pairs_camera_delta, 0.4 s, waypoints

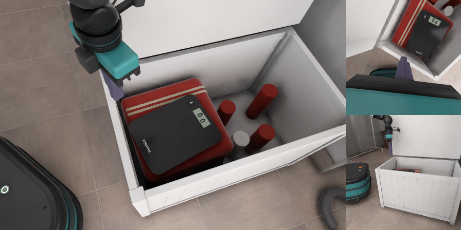R -124 -48 529, -7 45 89, 68 67 -29, 0. Camera 897, 6 -45 -89

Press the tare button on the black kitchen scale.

position x=+155 y=-51 z=+17 rotation rx=-0.5 ry=+3.4 rz=+5.4
